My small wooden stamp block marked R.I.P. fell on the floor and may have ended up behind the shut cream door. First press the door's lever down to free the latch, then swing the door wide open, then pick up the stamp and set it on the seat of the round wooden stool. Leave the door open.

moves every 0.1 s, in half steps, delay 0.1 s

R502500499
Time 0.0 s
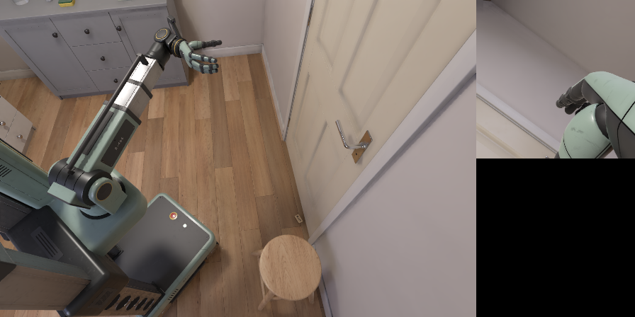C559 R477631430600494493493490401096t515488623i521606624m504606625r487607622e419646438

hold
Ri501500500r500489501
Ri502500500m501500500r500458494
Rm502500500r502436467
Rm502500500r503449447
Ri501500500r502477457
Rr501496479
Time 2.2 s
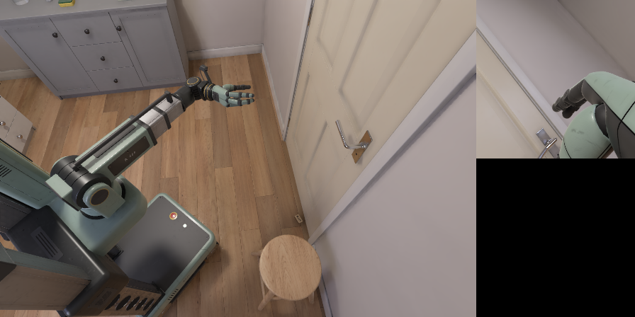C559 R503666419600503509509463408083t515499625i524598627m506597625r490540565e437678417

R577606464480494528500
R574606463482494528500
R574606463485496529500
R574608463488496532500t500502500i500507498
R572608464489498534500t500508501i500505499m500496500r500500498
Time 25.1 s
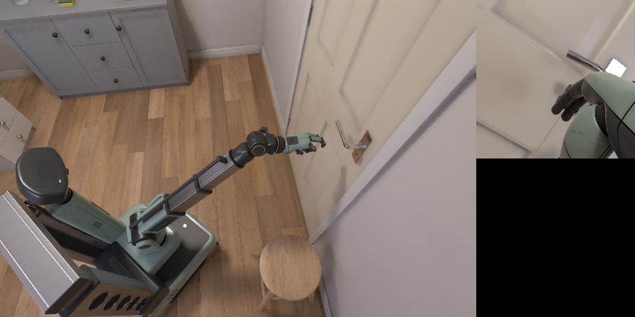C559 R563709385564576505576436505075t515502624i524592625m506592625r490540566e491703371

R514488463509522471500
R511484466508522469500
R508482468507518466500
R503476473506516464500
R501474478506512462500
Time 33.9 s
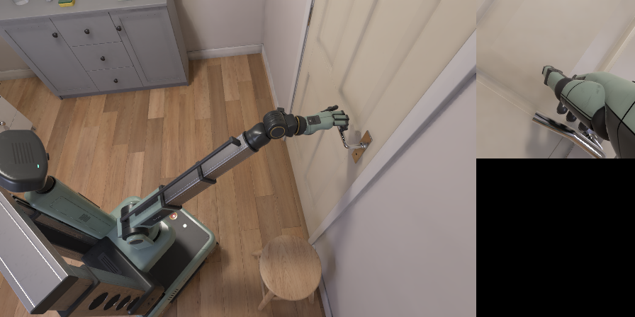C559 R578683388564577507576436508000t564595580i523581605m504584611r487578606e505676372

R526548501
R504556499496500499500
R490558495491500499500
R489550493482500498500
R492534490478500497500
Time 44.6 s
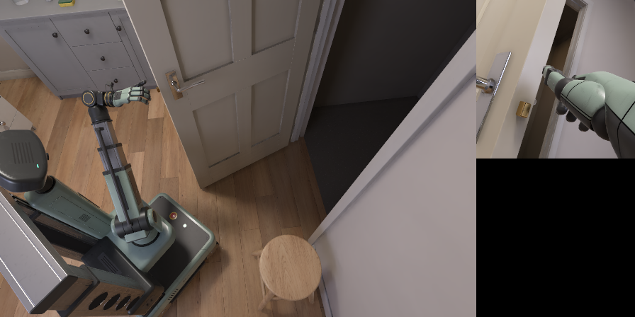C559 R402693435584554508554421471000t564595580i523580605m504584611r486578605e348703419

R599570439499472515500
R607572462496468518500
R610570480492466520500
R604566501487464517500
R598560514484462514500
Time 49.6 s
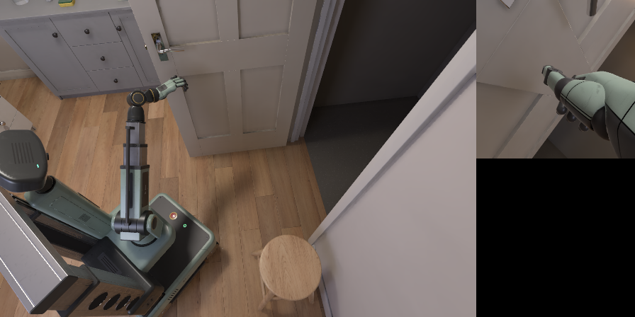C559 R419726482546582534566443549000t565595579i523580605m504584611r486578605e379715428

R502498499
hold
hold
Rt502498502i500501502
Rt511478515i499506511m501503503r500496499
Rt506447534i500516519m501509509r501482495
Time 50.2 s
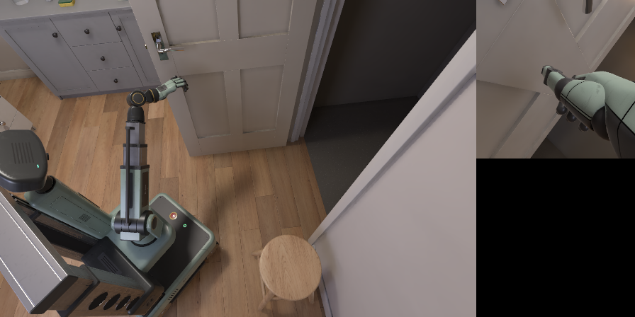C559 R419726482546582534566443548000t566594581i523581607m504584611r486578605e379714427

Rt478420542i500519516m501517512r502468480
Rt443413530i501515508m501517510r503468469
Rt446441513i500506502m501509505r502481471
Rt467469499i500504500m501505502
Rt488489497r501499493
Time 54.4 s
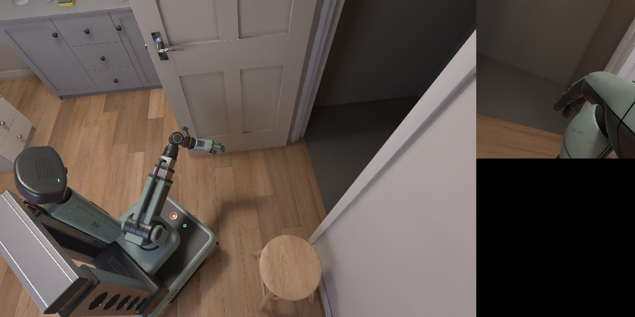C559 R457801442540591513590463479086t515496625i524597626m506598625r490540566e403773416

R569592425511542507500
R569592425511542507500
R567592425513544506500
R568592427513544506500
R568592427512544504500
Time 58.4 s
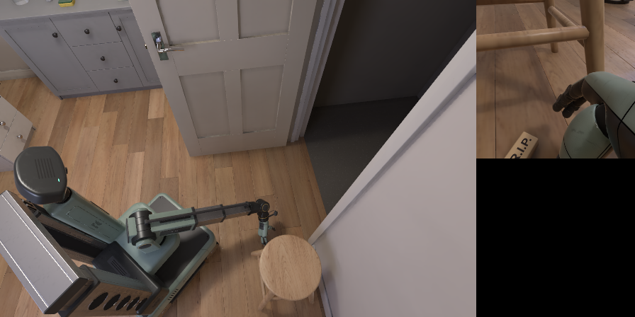C559 R536911349547586480454505411086t515496625i524597626m506598625r490540566e500858378

R510512492
R523528481
R538548470
R542558464
R539558467
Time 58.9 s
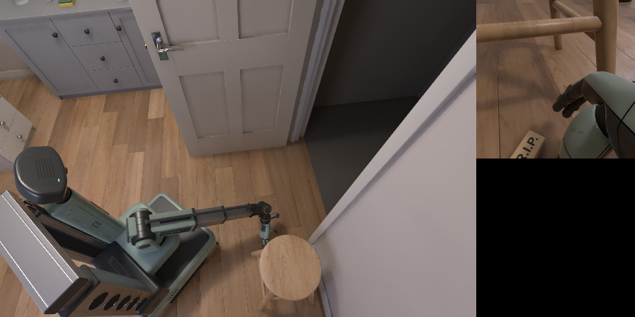C559 R539916346547586480454505411086t515496625i524597626m506598625r490540566e503861376

R532554476
R522548484
R518546490
R513542493
R511538496
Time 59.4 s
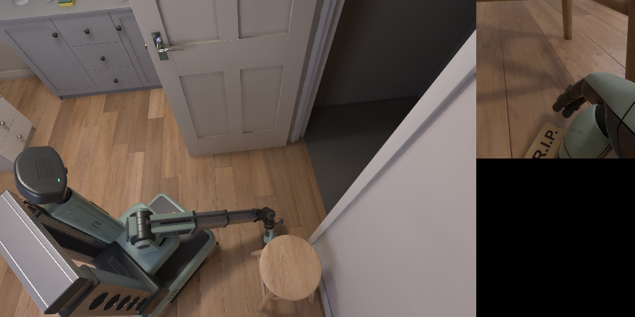C559 R545927342547586480454505411086t515496625i524597626m506598625r490540566e510871372

R506526498
R504512499
hold
Rt500501500i500499500m500498501
Rt500504500i500496500m500494501
Rt500508500i500492500m500491501
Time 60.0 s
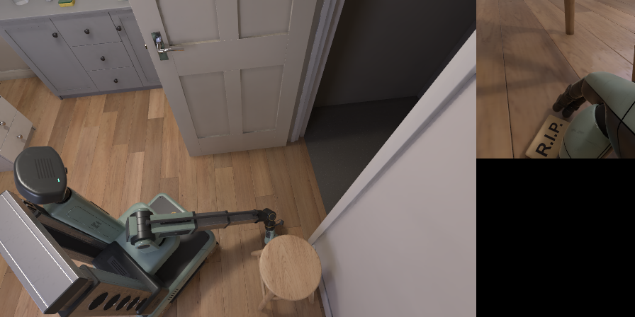C559 R546931341546586480454504411085t515497625i523596626m507597625r490540566e511876372

Rt500510500i500490500m500488500
Rt500511500i500489500m499488500
Rt500510500i500489500m499488500
Rt500510500i500489500m499488500
R501502502t500498500i500501500m499488500
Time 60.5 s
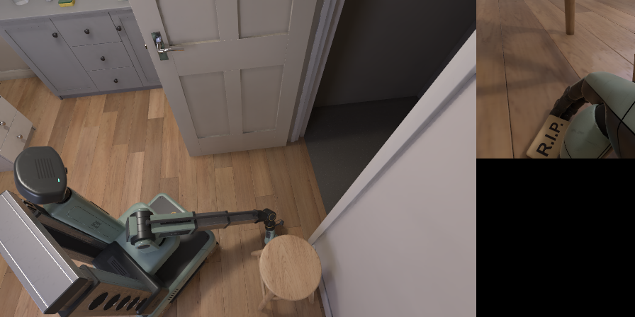C559 R546931341546586480454504411059t515510625i524582626m507587625r490540566e511876371

Rt500505500i500497500m499499500r500500499
Rt501522497i499489498m499496499r500500497
Rt503537492i498481497m499490497
Rt503539490i498478496m499486497r500500497
R500498500t504539489i498473495m499481496r500500497
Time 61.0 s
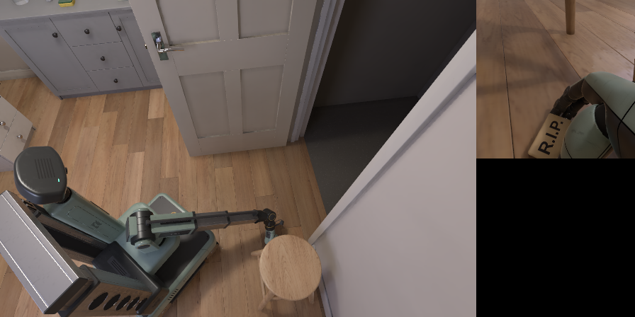C559 R546931341547586480454504411053t515514624i524582625m507582625r490540564e511876371

R500482500r500500497
R501464502r500500497
R501450502t505540488r500500497
R500450500t505539489i497476495m499484496
R500466500t505537490i497477495m499485496r500501497
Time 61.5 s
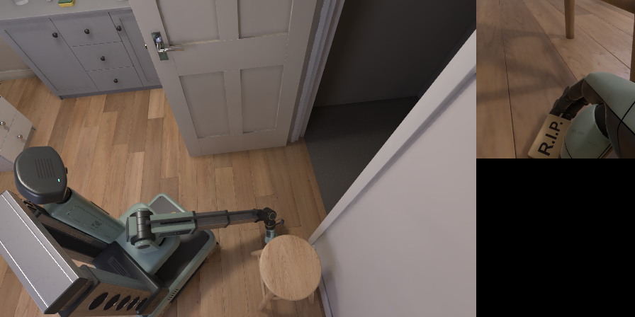C559 R547926341547586480454505411052t514513625i524581626m507580625r490540559e511872371

R500480500t504535491i498477496m499486497
Rt504533492i498478496m499487497
Rr499501499
Rt504532492i498479496m499488497
Rr500502499
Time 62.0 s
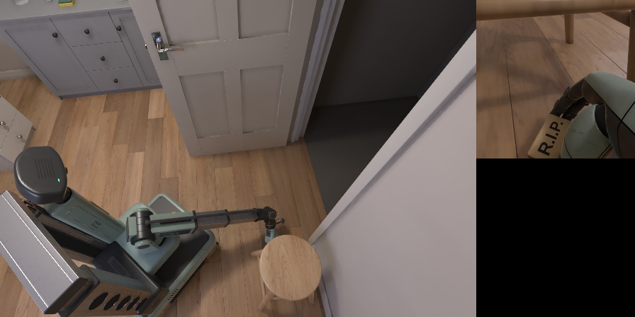C559 R547922341547586480454505411052t515513625i523581626m506580625r490541557e511868371

R498488505
R492470513498502501500t503534492m500487497
R484442527496504501500
R475414538497506503500
R470392542497508503500
R468378541495508504500
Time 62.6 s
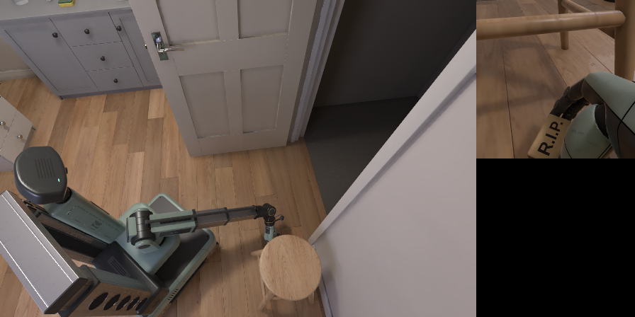C559 R544915345546586478452503412052t515513625i523581626m507580625r490543556e509862375

R470370534
R471366525495506504500
R473364518495504504500
R474364511495506504500
R475362507495504504500
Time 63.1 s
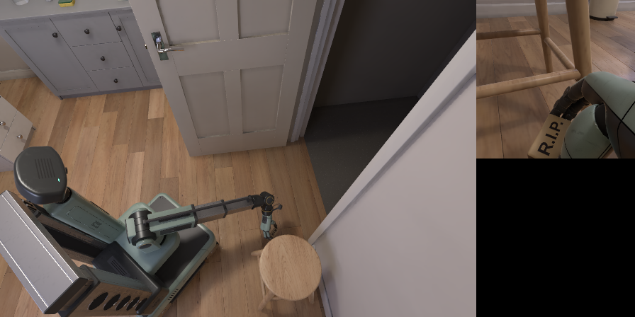C559 R538888351543587474448500414052t515513625i523581625m507580625r490543556e505840382

R475362502494504502500
R476360498494504502500
R478362493494502502500
R481362490495502504500
R484362484
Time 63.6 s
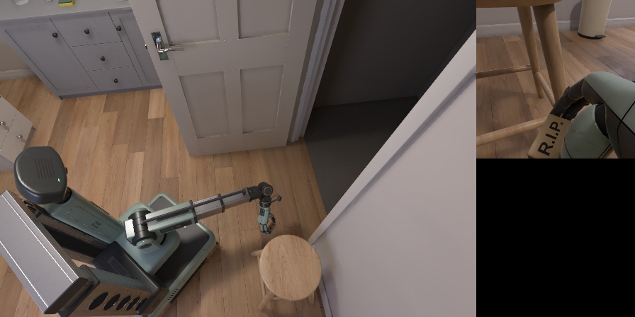C559 R532859352540587470446496416052t515513625i523581625m507580625r490543556e501816383

R486362479494502502500
R488362472496500501500
R494366464496498501500
R500372451
R509384435498494501500
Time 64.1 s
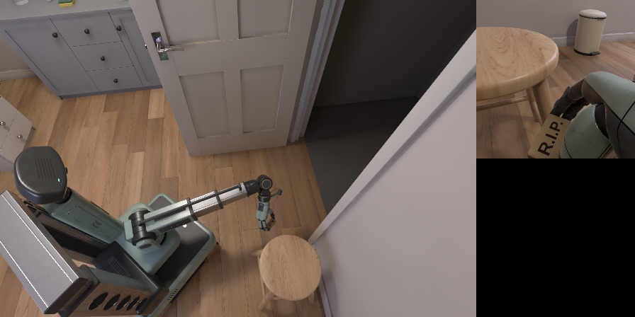C559 R529831347538587468446493416052t515513625i523581625m507580625r490543556e498792380

R519400417499490498500
R530418400503486497500
R540440386505484496500
R546458378507482495500
R551474374507482495500
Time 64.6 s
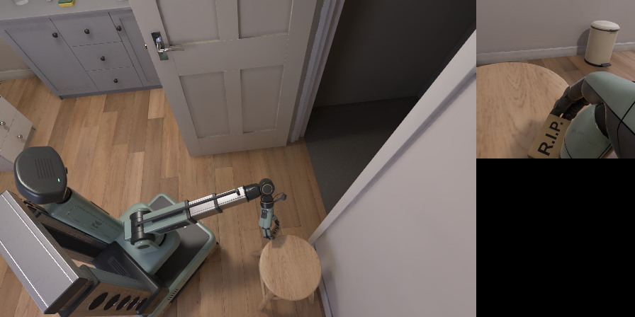C559 R533812333541587471451494413052t515513625i523581625m507580625r490543556e499775364

R554484371508480493500
R558494371508480493500
R553500381508480493500
R544508402507482495500
R532516429505486496500
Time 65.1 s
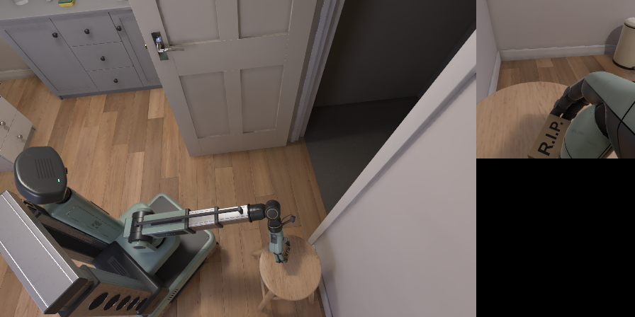C559 R545807304547587484465502406052t515513625i523581625m507580625r490543556e503770339

R521524457
R511530477
R505536490
R502540495
R502542499
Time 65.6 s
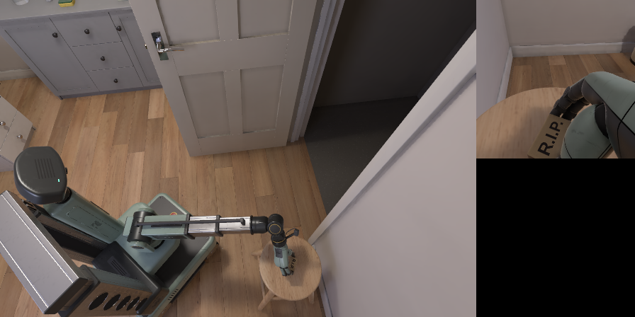C559 R549812294549586489470505405052t515513625i523581625m507580625r490543556e505774328

R500536500
hold
R499508503t502518498i499489499m500494499
Rt500501500i500499500m500499500
Rt500499500i500501500m500501500
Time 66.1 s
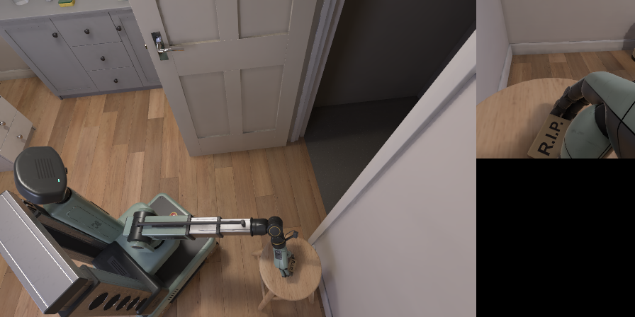C559 R550818294550586489470504405053t515513625i523581626m507580625r490543556e505779328

Ri500501500
Rt500501500i500501500m500501500
Rt500500499i500501500m500502500
Rt500496499i500505500m499506500
Rt500491500i500508500m499511501r500498505
Rt500490500i500510500m499516500r500497506
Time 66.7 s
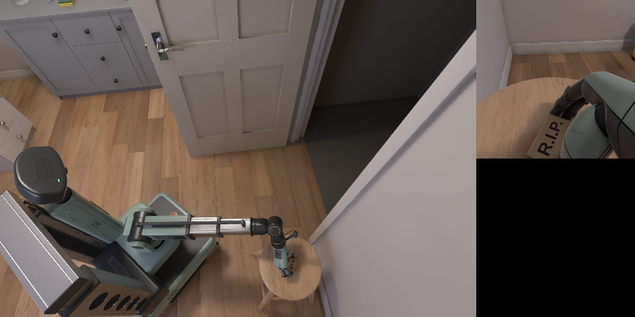C559 R550819294549586489470504405059t515509624i524584626m507582625r490543556e505780328

Ri500508500m499518500r500498508
Ri500504500m498515500r500499506
Rt500499500m498510500
Ri500499500
Rt500501500m498504500r500500501
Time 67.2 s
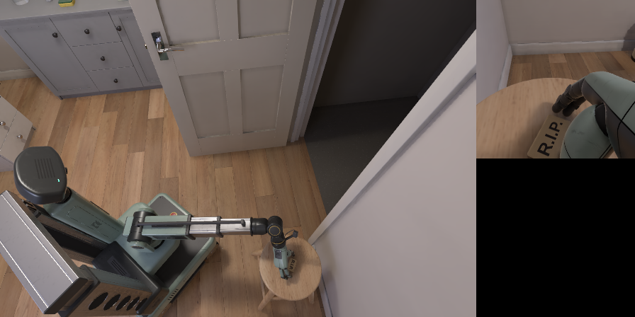C559 R550818294549586488470504405083t515499624i524595626m507601625r490540565e505779329

Rm498502500
Rm498500500
Rm498499501
Rm498498501
R500498500t500498500i500501500
R496484501
R492466501t500497500i500502499m498499500
R486444503
R482426504t500498500i500502500m501500500
R477412506t500495500i500505500m502503500
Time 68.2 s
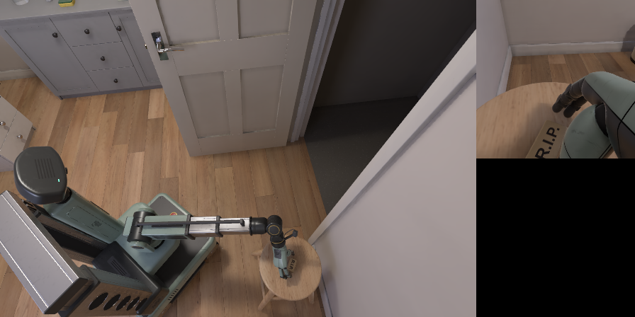C559 R548814294549586489470504405084t515498624i524595625m504599625r490540566e504776328

R475398507t500499500i500501500m502499500
R473396507t501497500i500503500m501502500
R475398507m500501500
R479416505t500495500i500502501m500505500
R484436503t500494499i500505499m500505500
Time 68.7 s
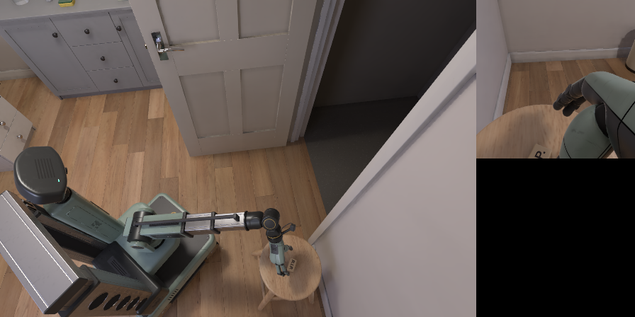C559 R543794296549586489471505405092t515494624i524600625m506601625r490540566e499759330

R491462503
Ri500503499m500502500
hold
hold
hold
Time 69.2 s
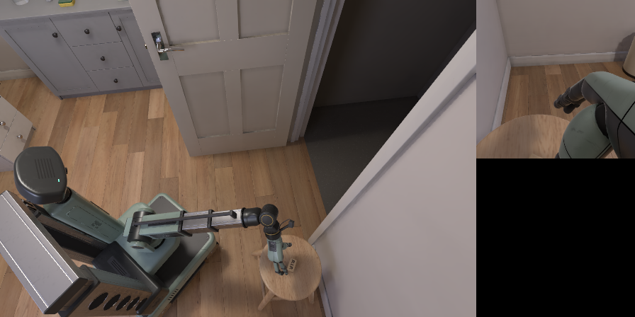C559 R541786296549586489470504405096t515488623i524604625m506606625r490540566e498752330

hold
hold
hold
hold
hold
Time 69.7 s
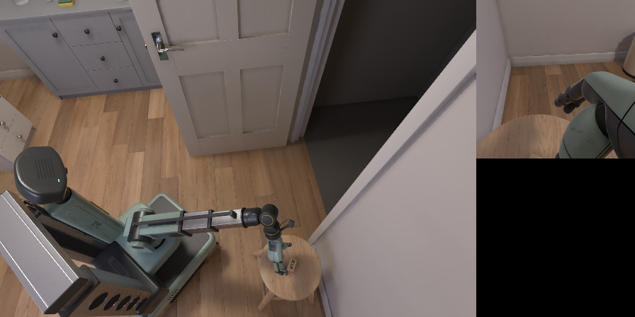C559 R541786296549586489470504405096t515488623i524606624m506606625r490540566e498752330

hold
hold
hold
hold
hold
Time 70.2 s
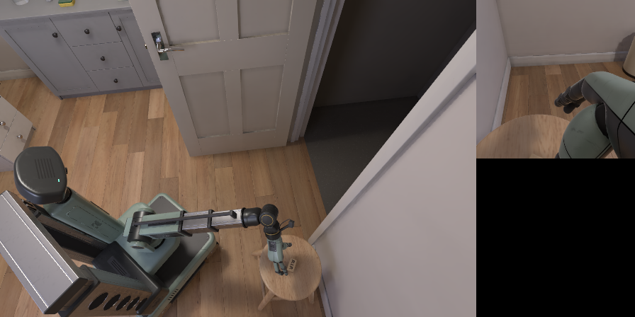C559 R541786296549586489470504405096t515488623i524606624m506606625r490540566e498752330

done
